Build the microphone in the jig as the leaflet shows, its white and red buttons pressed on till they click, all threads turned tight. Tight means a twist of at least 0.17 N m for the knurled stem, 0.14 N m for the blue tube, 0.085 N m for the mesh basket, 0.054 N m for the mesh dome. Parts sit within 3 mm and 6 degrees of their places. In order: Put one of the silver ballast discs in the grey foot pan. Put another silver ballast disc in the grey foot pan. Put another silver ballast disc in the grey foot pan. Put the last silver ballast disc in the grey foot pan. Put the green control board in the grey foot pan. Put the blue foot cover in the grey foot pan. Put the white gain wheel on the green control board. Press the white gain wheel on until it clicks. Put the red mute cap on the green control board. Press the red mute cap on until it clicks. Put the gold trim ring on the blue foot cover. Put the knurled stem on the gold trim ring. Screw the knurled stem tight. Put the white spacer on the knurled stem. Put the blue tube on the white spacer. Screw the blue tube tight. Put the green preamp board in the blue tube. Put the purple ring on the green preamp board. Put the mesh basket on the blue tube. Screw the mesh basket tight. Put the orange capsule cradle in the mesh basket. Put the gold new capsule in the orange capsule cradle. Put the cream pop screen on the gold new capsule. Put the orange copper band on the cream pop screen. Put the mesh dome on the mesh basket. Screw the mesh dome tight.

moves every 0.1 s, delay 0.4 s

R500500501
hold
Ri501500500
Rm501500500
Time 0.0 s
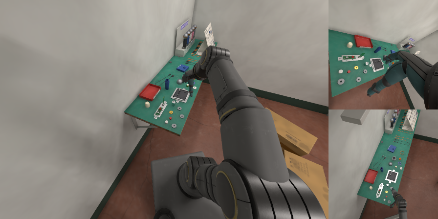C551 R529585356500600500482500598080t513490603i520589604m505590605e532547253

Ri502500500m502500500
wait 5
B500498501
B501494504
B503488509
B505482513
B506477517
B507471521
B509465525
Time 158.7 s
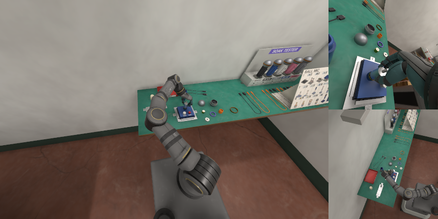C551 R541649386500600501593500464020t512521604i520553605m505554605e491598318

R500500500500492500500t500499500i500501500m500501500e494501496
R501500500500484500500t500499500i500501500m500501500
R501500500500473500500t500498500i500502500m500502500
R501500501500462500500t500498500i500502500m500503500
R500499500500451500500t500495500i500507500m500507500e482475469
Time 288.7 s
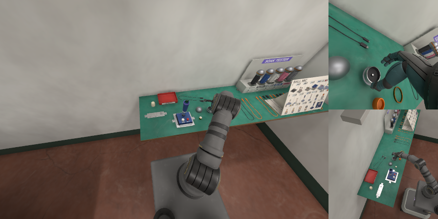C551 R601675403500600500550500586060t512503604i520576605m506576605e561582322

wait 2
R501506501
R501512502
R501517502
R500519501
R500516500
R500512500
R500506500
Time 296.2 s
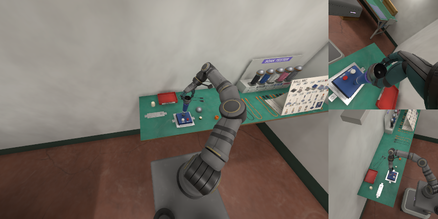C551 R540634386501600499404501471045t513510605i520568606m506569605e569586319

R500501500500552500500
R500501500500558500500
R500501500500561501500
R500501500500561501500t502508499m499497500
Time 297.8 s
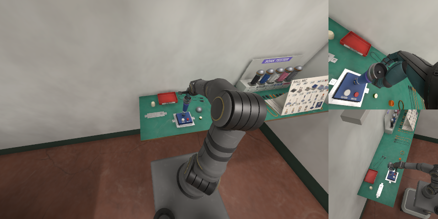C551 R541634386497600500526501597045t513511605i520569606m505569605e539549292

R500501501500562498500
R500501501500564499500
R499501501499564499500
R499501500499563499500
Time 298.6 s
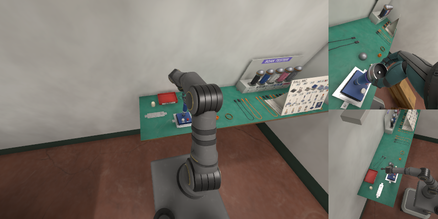C551 R541634386499600503599502485045t512510605i520568606m505569605e528561313

R499501500499515500500
hold
hold
R499501499499500500500
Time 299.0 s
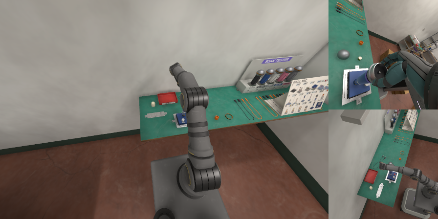C551 R541634386500600502576501435045t512510605i520568606m505569606e527573323

Rt502507499
R500501500t502506500i499498500m500498500
Rt500502500i500499500m500499500
R500500500499498500500t499499500i500501500m500501500
R501500500499492500500t499499500i500501500m500501500
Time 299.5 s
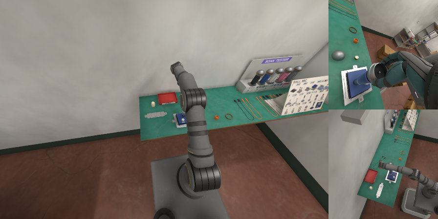C551 R540634386501600502573501431045t512511605i520568606m505569606e527575324

R501499500498484500500t499498500i500502500m500502500
R501498500498472500500t499498500i500503500m500503500e502480485
R501498500499461500500t500495500i500505500m500505500
R501499500500450500500
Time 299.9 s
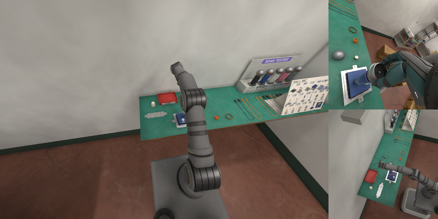C551 R540634386501600501574501432047t512509605i520569606m505570606e527574324

R500499500500443500500
R500499500500439500500m501501500
R500499500500438501500
R500500500500438501500
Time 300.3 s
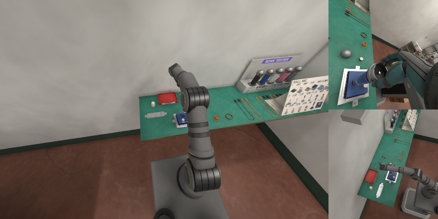C551 R541634386500600500594500465055t512506605i520573606m505573606e528565316

R499500500500439500500
R500500500500443500500
R499500500500448501500
R500500501500454501500
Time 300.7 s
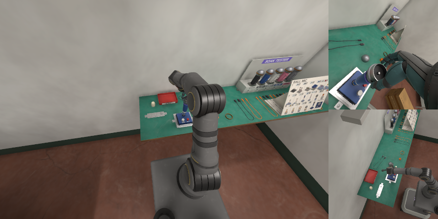C551 R541634386500600500591500542058t512504605i520575606m505575606e532553301

R500500502500460501500
R501500502500464500500
R501500501500465500500e534505499
R501500501500465501500
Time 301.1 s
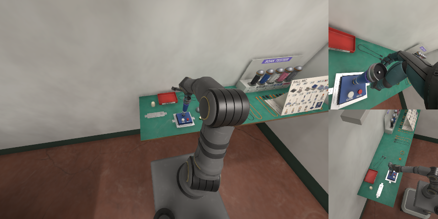C551 R540634386500600499541501591058t512504605i520575606m506575606e537549292

R501499501501464501500
R500499501500460501500
R500498501500455501500
R500498501500448501500
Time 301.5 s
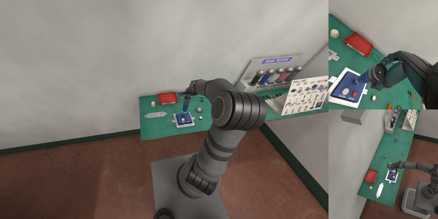C551 R540634386501600499495501600058t512504605i520575606m506575606e548550292

R501499501501443501500
R501500500501440501500
R501501500500439500500
R500501500500443500500
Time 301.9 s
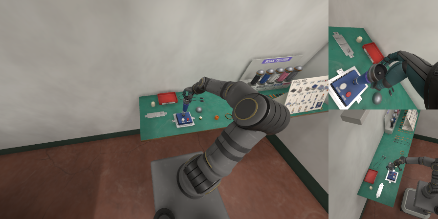C551 R540634386500600499445501584058t512504605i520575606m506575606e567560295

R500502499499450500500
R500501499499462500500
R500500499499473499500
R500500499500485499500
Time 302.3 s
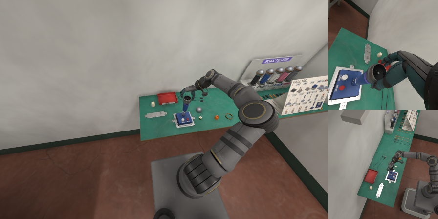C551 R540633386500600501402500522058t512504605i520575606m506575606e575577309

R500500500
hold
hold
hold
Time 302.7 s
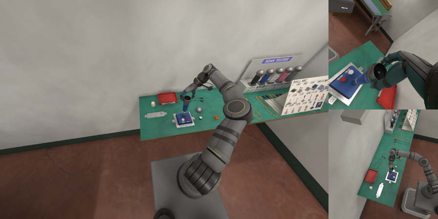C551 R540634386500600500403500476058t512504605i520575606m506575606e570584318

Rt500503500i500497500m500495500
R499499500500499500500
Ri500497500m500495500
Rt500503500i500496500m500495500
R500500500500499500500t500503500i500496500m500495500
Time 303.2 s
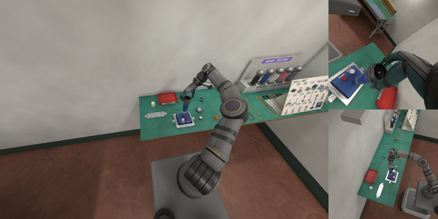C551 R540634386500600500404500473057t512504605i520574606m506574606e569584318

R500500500500501500500t500503500i500496500m500494500
R500500500500508500500t500499500i500496500m500499500
R501500500500517500500i500495500
R501499500500528500500i500494500
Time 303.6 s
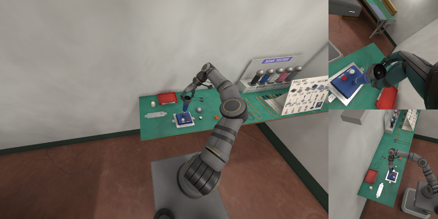C551 R540634386500600500404500472049t512507605i520569606m506568606e569585319

R501500500500538500500t501502500i499499500m500497499
R500499501500548500500t501507500i499497500m500495499e513469461
R500500501500555500500i499498499
R500500500500558500500t501507499i500496499m500495499
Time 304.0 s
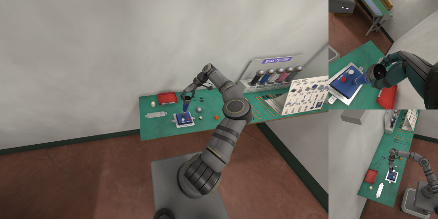C551 R540634386500600500400500490048t512506605i521566606m506567606e572581314

R501500500500559500500
R501500500501555500500
R501500500501550500500t500507500
R501500500501542500500
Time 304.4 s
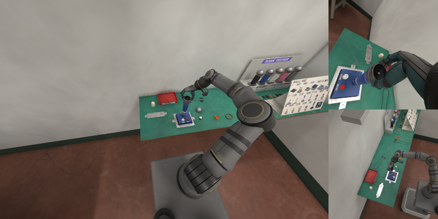C551 R540634386501600499415501553046t512507605i520566605m506566605e573568300

R501500500500537500500
R501500499500533500500
R500500499500531500500
R500500499500531500500
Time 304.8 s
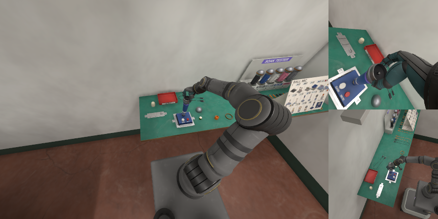C551 R540634387500600500465500594045t512508604i521566605m506566605e557554293

R500499500500532499500
R500499500499535499500
R500500500500539499500
R501500500500546499500t502506500
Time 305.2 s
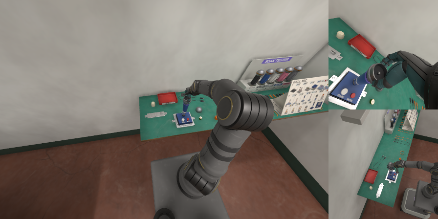C551 R540634386499600500506500600045t512508604i521566605m506566605e543549292

R501500500500552499500
R500499500500557499500e487514529
R500499500500559498500
R500499500500560498500
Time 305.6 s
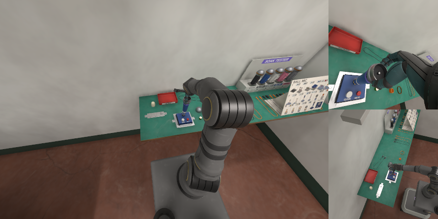C551 R541634386499600500552501585045t512508604i521566605m506566605e534549294

R499500500499560499500
R499500500499555499500
R499499499499547499500
R499499499500536499500
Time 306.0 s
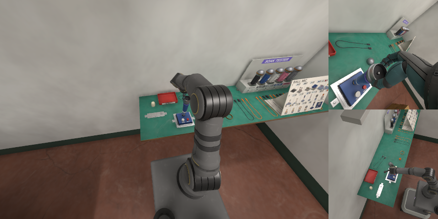C551 R541634386499600500596500527045t513508605i521566605m506566605e529556305

R499500500500526500500
R500500500500515500500
hold
hold
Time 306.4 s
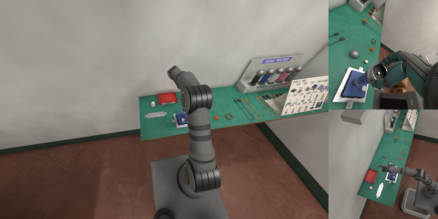C551 R541634386500600500594500466045t513508605i521566605m506566605e526566317

hold
Rt500505500m500496499
R500499500500498500500t500502500i500499500m500498500
R500499500500493500500t500499500i500501500m500501500
